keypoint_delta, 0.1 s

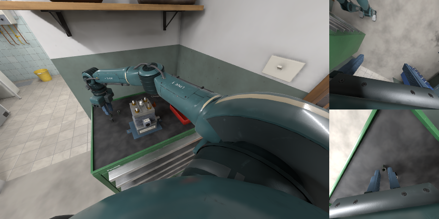R -314 420 457, 0 100 0, 24 0 97, 22. L -521 189 -157, 0 100 0, -70 0 -72, 110. Base. Head -46 42. Camera 464, 0 67 75, 100 0 0

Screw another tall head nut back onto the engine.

R499515500501500500499500500 L500500500 B500500500 E500500
